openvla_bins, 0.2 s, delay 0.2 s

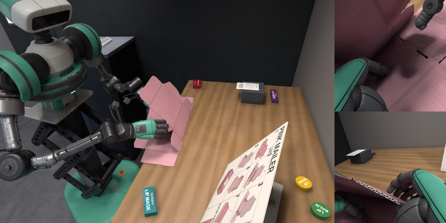R -46 59 899, 36 7 93, 93 -15 -35, 58, tips 15 11 125, 22 83 125, 4 85 126, -12 85 122, -27 86 109. L -47 58 1043, 12 82 56, -89 -17 43, 96, tips 15 12 123, 21 -105 125, 4 -109 125, -13 -107 122, -28 -104 102. Base. Camera 649, -9 -82 -57

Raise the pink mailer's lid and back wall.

128 128 128 128 128 128 151 128 128 128 128 128 128 129 128 128 128 127 128 128 128 128 128 128 128 128 128 128 236 128 128 128 128 128 128 128 128 128 128 128 128 128 128 128 128 128 128
